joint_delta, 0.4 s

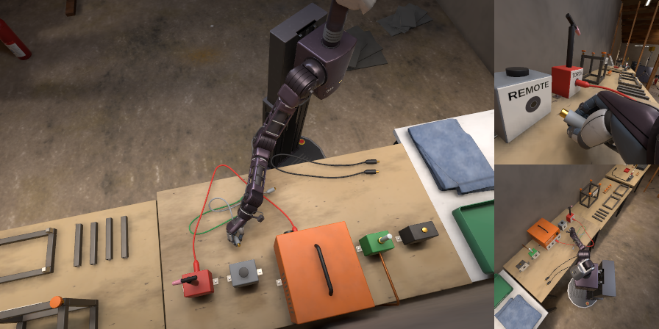R joints -7 27 50 78 -12 -43 84, 282 -686 887, 51 -36 -78, -34 -92 20, 0, tips 14 35 102, 20 45 104, 5 40 103, -9 36 47, -19 35 42. Torso joints 763. Base. Camera 520 -786 2123, -35 27 -90, 66 75 -3

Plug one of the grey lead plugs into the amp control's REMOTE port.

R484475518468506595513502t499494501i500506501m500509501r500498503l500499501
